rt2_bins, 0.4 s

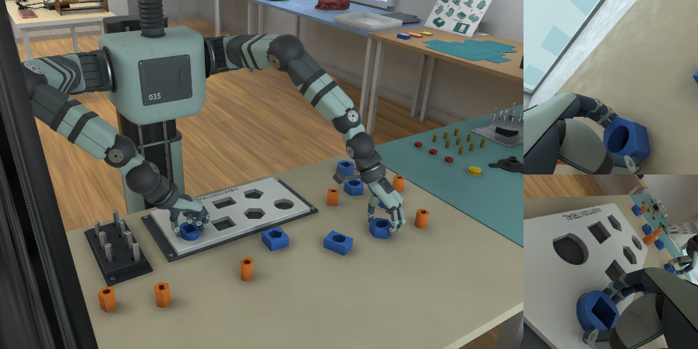R 460 -86 35, 0 1 -100, -2 100 1, 42, tips 12 11 104, 20 66 106, 4 65 105, -8 36 46. L 665 340 27, 0 1 -100, -96 -27 0, 46, tips 13 -8 105, 20 -66 105, 5 -66 106, -8 -34 56. Base. Camera 1344 -406 698, -75 44 -49, 50 87 1

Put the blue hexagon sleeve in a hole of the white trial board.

0 129 128 137 128 128 126 80 128 123 128 128 133 128 129 133 128 128 127 133 125 125 145 128 127 129 165 130 103 119 127 142 124 127 140 123 127 128 125 128 128 128
